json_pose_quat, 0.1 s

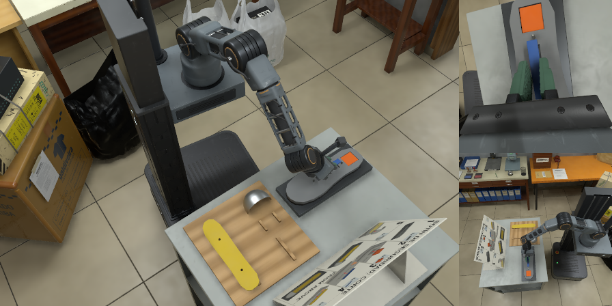R 262 -520 92, 66 10 -75, 14 -99 -1, 15. Base. Camera -309 -1135 1301, 21 54 -81, 90 -43 -5
{"arm": {"position": [0.262, -0.520, 0.092], "rotation": [0.029, -0.932, -0.064, -0.355], "gripper": 0.015}, "base": [0.000, 0.000, 0.000]}

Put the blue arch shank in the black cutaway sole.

{"arm": {"position": [0.263, -0.520, 0.090], "rotation": [0.046, -0.931, -0.055, -0.358], "gripper": 0.007}}
